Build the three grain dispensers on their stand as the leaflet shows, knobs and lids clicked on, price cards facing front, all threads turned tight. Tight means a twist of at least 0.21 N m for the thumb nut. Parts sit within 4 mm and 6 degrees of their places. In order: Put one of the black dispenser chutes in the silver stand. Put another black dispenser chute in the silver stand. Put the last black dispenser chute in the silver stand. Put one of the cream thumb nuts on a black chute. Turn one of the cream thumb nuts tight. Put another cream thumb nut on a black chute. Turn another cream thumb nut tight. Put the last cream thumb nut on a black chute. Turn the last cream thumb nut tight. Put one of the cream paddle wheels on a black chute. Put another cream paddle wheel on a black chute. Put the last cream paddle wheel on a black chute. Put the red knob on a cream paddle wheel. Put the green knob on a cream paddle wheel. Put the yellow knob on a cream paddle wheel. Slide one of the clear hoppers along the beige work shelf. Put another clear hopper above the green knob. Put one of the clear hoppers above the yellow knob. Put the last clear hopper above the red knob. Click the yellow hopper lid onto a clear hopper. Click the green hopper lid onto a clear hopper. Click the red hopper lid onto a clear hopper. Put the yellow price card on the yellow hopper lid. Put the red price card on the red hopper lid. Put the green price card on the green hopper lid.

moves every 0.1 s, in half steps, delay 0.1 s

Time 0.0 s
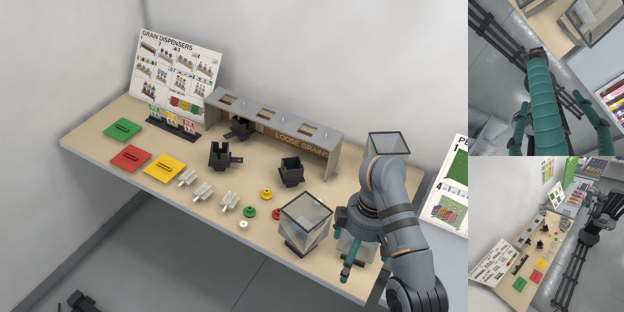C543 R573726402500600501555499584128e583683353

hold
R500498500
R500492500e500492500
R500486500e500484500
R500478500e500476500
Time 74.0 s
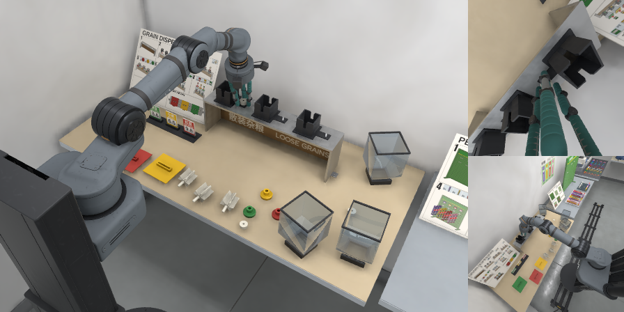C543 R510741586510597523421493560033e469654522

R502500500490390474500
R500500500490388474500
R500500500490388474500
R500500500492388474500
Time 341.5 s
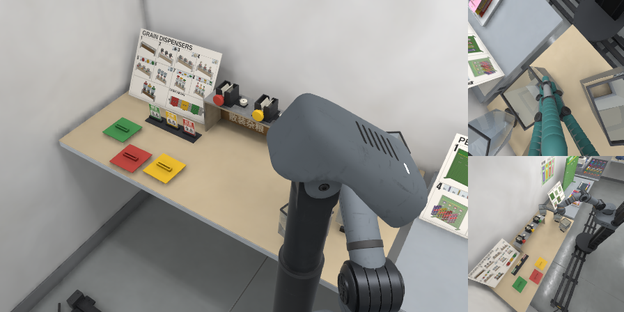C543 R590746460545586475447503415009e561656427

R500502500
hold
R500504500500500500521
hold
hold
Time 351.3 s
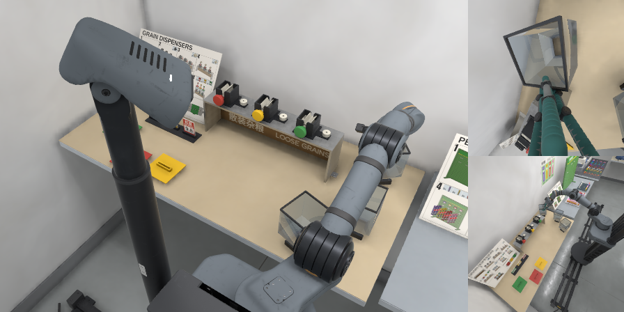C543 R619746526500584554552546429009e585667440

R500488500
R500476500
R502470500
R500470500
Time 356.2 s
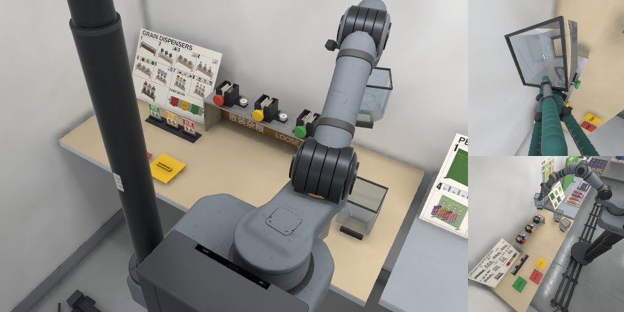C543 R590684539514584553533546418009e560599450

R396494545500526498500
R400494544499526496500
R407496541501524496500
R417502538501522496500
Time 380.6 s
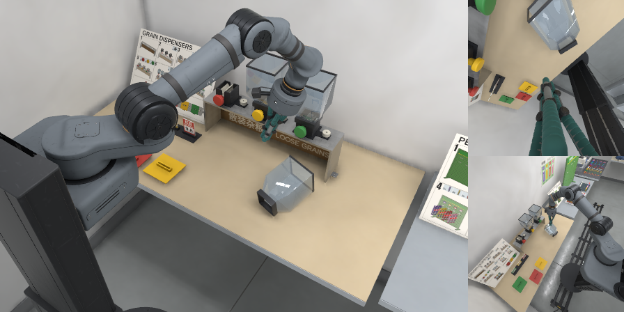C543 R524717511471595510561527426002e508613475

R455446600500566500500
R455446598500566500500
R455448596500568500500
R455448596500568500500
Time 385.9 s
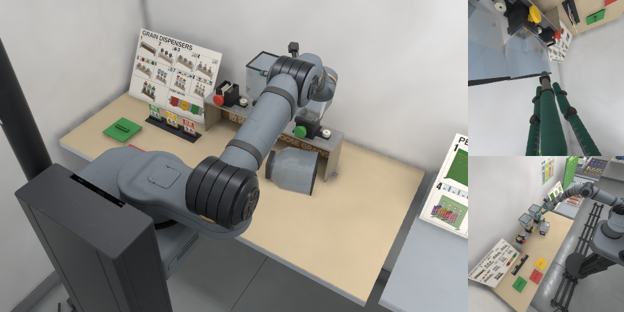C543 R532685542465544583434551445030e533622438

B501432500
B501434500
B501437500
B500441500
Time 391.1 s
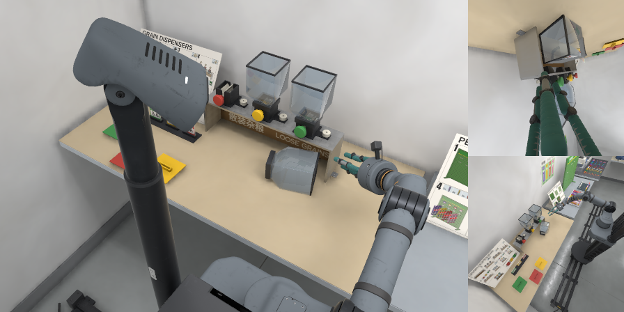C543 R589743504465544583434551445030e589679400

R500524500e498526500
R500514500e498518500
hold
hold
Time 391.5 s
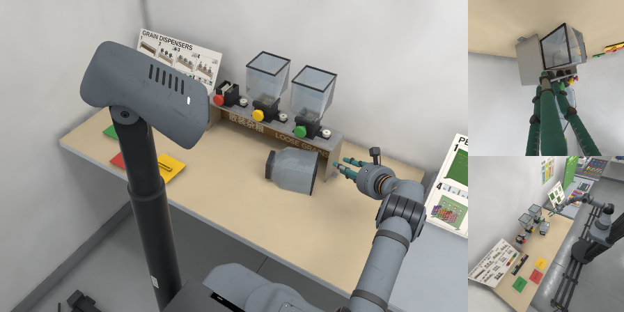C543 R589748504465544583434551445030e589684400

hold
hold
hold
R487514508513488510500
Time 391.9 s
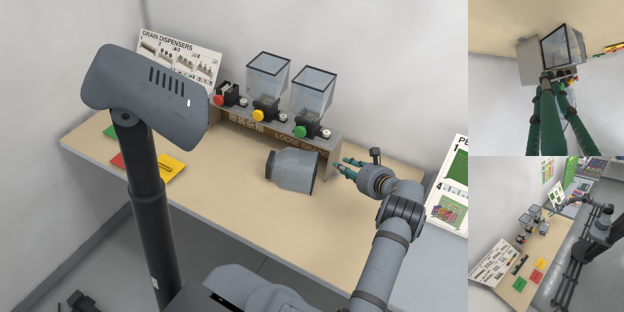C543 R589748504465544583434551445030e589684400

R473528516525474520500
R469538520532468527500
R469536520534468531500
R470532514530470531500
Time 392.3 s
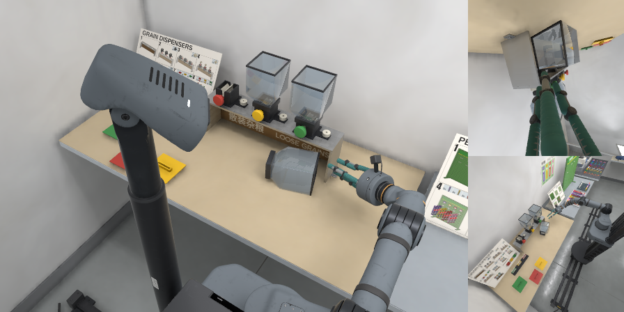C543 R584753507448527581437552442030e596701406

R474526512522476526500
R480518509515484518500e497588536
hold
R498500500
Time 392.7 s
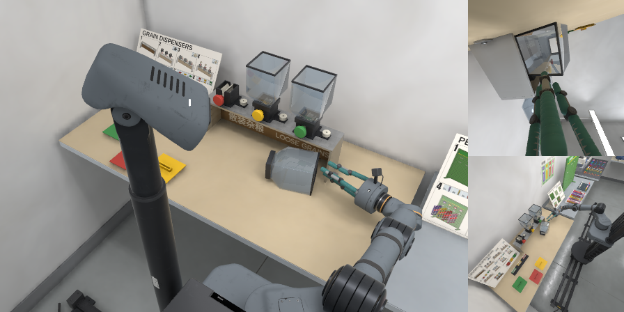C543 R579759510431502572439550439030e599727416

hold
R500502500
hold
hold
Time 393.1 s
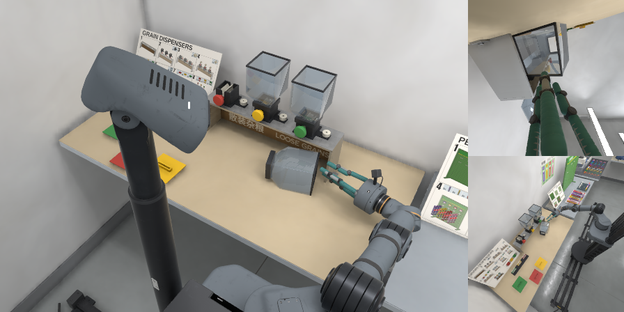C543 R578759510430501572438550440030e599728417

hold
R484500512
R468500526
R463502531
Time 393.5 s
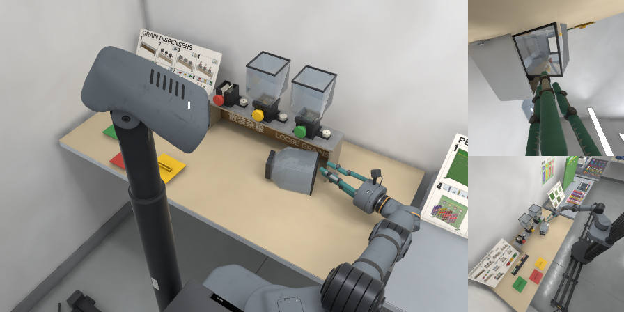C543 R577758511430501572438551440030e598728417

R472502528
R474502526
R478502525500502500500
R484502516
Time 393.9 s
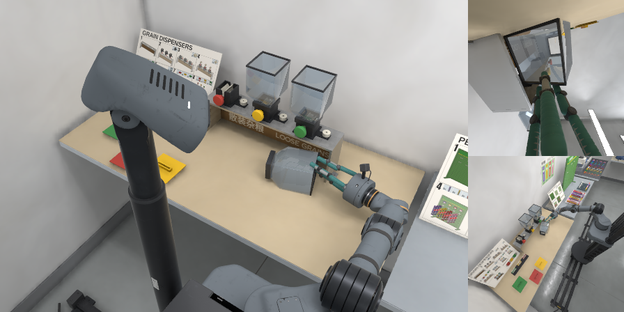C543 R570759517430501572438550440030e594727422

hold
hold
R502500500500500498470
hold
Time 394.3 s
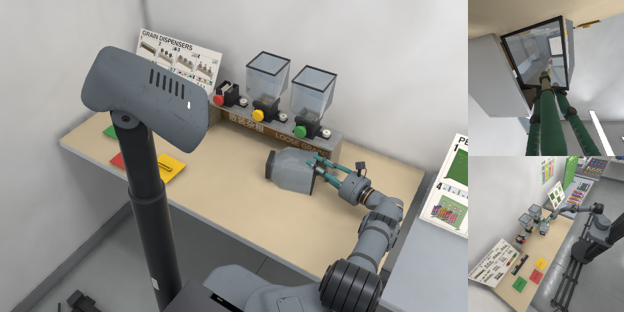C543 R568759519431501572438551440030e593727423

hold
hold
hold
hold
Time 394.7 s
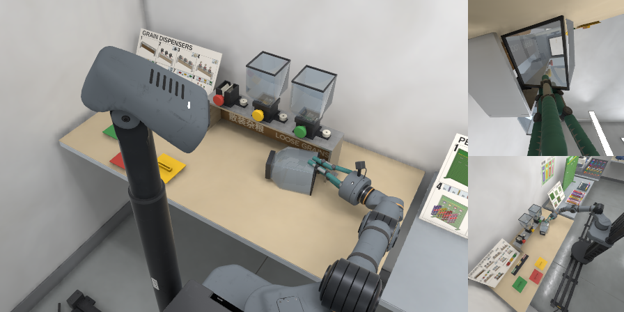C543 R568759519431501572439551440010e593727423

hold
R500500500500500502500
hold
hold
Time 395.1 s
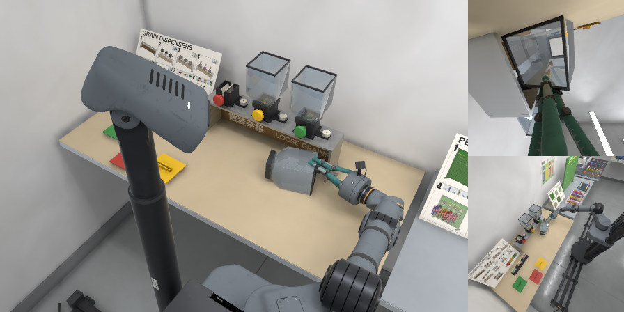C543 R568759519431502572439551440009e593727423

R487498480
R472496459500500500500e487488452
R466494446500500498500e484484445
R464488446500498498500e481476449
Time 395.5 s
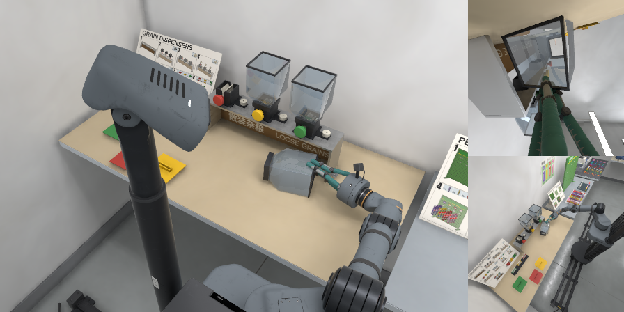C543 R566759515431503573439551440009e592725418

R463482452499496494500
R463476460498496490500
R473470476494498483500
R483468493494498483500
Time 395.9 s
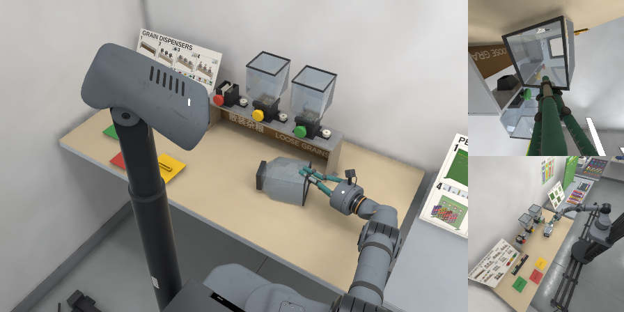C543 R558756505432509573442554439009e587716408

R491478503498498490500
hold
hold
hold
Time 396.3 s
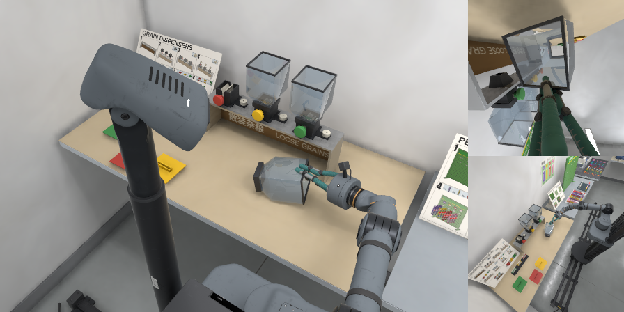C543 R555752504433517572447557437009e584708406

hold
hold
hold
R500494500
R500484500e500488500
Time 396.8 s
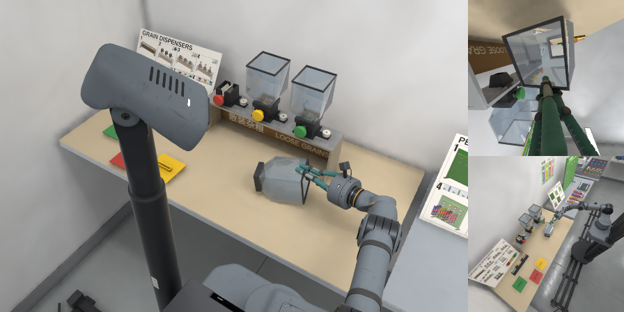C543 R555752504432517572447557437009e585708406

R500474498e500476500
R500466498e502468500
R500460500e500462500
R500452500e500456500
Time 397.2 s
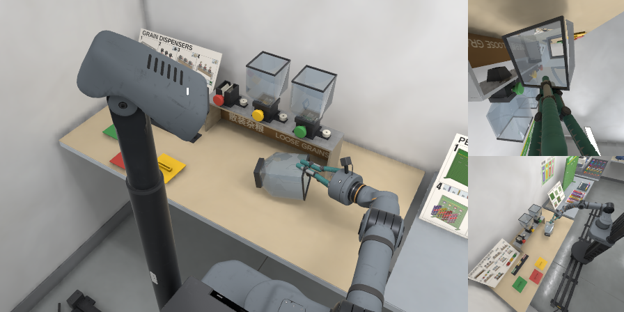C543 R555746504432517572447557437009e585703406

R500448500e498452498
R498452500e500458498
R500456500e500460500
R500458500e500460500
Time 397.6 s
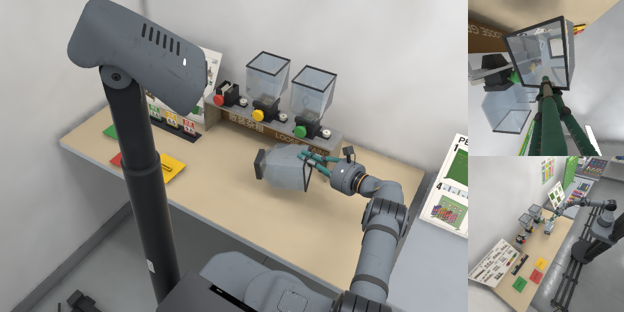C543 R555735504433517572447557437009e584693406

R500460498e500462500
R500464498e500468498
R500468500e502472500
R500466500e500470500
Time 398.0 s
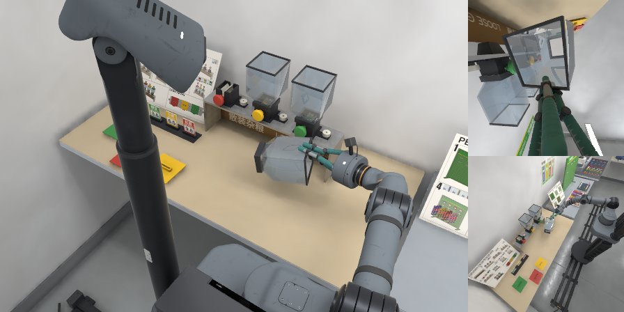C543 R555727504433517572447557437009e584684406

R500466500e500468498
R500462500e500466500
R500462500e500466500
R500468500e502470500
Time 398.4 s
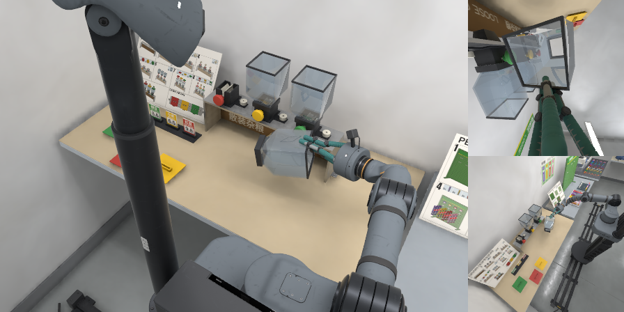C543 R555719504433517572447557437009e584677406

R500464500e500468500
R500462500e500466500
R500464498e500466498
R500466498e500468498
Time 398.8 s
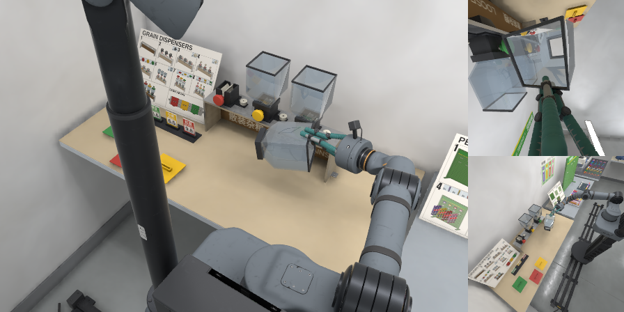C543 R555711504433517572447557437009e584667406

R500464500e500468500
R500468500e500470500
R500470500e500472498
R500468500e500472498
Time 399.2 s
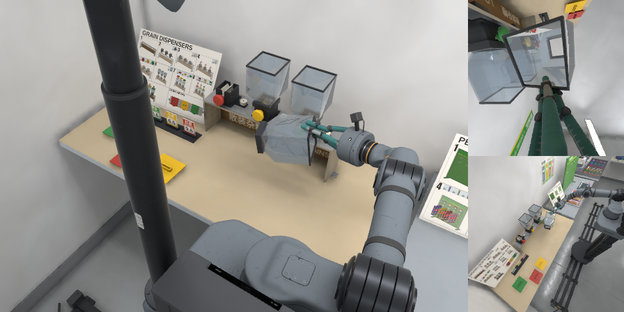C543 R555705504433517572447557437009e584662406

R500464500e500468500
R498464500e500468500
R500464500e500466500
R500466498e502468500
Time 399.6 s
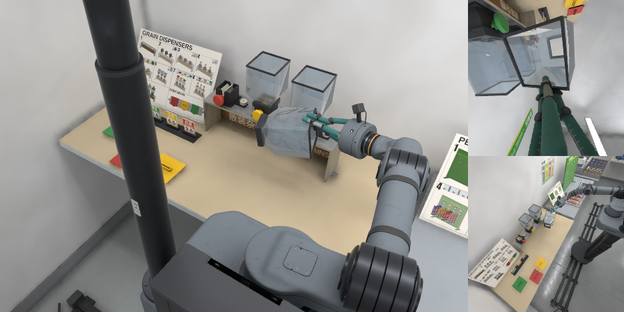C543 R555698504432517572447557437009e584655406

R500466498e502468500
R500470500e502470500
R500478500e500480500
R500490500
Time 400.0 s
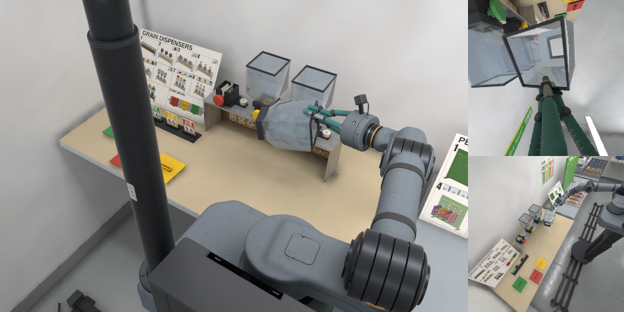C543 R555691504432517572447557437009e585647406

Re500500498
R500496500502500502500
hold
hold
